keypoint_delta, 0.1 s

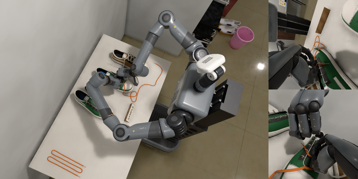R 43 1380 573, -21 98 -8, -93 -17 31, 0, tips 16 41 107, 24 50 109, 6 45 63, -14 43 57. L 8 1329 535, 4 81 59, -92 -21 34, 4, tips 17 -32 107, 25 -61 109, 6 -44 75, -13 -40 67. Base. Camera 1452, 10 93 34, 99 -11 0

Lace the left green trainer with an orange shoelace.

R500500500t501505498i500496498m500500500r500499500 L497517501508509488499506490t500500500i500500500m500500500r500500500 B500500500
